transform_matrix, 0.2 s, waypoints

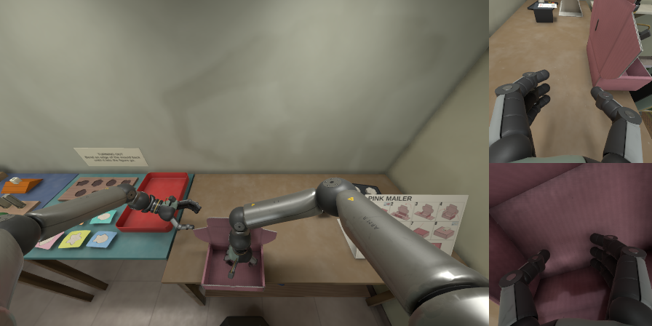R 384 16 20, 2 0 -100, 30 95 0, 64, tips 0 -43 145, 23 38 145, 0 39 146, -23 40 146. L 524 230 130, -5 -88 -48, -100 6 -2, 66, tips 0 42 145, 23 -41 147, 0 -41 147, -23 -41 147. Base. Head 0 41. Camera 136 2 801, 75 0 -66, 0 -100 0
right matrix: -0.954 0.300 0.017 0.384 0.300 0.954 -0.001 0.016 -0.017 0.004 -1.000 0.020; gripper: 0.064; thumb: 0.000 -0.043 0.145; index: 0.023 0.038 0.145; middle: 0.000 0.039 0.146; ring: -0.023 0.040 0.146
left matrix: -0.047 -0.998 -0.046 0.524 -0.475 0.063 -0.878 0.230 0.879 -0.020 -0.477 0.130; gripper: 0.066; thumb: 0.000 0.042 0.145; index: 0.023 -0.041 0.147; middle: 0.000 -0.041 0.147; ring: -0.023 -0.041 0.147
base: 0.000 0.000 0.000
head: 0.000 0.722

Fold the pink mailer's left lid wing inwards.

right matrix: -0.953 0.302 0.022 0.385 0.302 0.953 -0.022 0.012 -0.028 -0.015 -1.000 0.008; gripper: 0.068; thumb: 0.000 -0.042 0.145; index: 0.023 0.044 0.148; middle: 0.000 0.043 0.148; ring: -0.023 0.041 0.147
left matrix: -0.015 -0.999 -0.039 0.528 -0.467 0.041 -0.884 0.229 0.884 0.005 -0.467 0.130; thumb: 0.000 0.043 0.145
head: 0.000 0.724
